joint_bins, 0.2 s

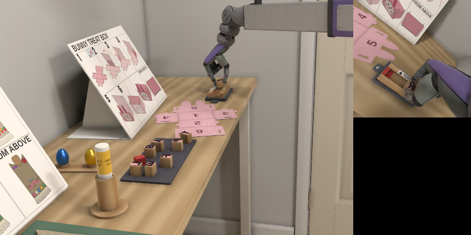R joints 27 87 326 15 -72 -45, 813 -340 50, -27 -7 -96, 93 25 -27, 3, tips 16 30 121, 15 65 122, 7 32 70, -8 29 64, -17 31 57. Torso joints 614. Base. Camera 109 986 418, 53 -79 -31, -84 -54 -6

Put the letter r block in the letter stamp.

131 126 124 138 137 122 0 128 128 128 128 128 128 128 128 128 128 128 128 128 128 128 128 128 128 128
